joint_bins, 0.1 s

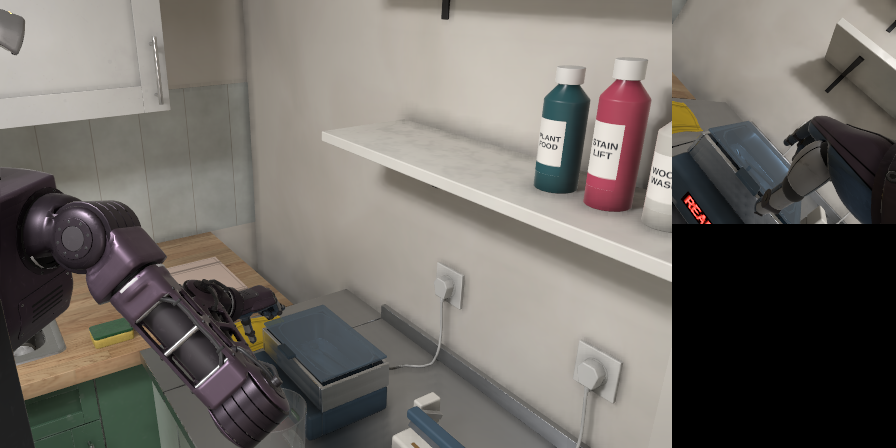R joints -18 47 -15 141 -24 -81 73, 377 -290 219, 39 -23 -89, 77 -45 45, 51, tips 13 -5 105, 13 80 106, 6 37 62, -8 34 55, -18 33 50. Torso joints 916. Camera -605 -654 839, 90 21 -37, 22 -97 0

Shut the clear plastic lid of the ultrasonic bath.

done
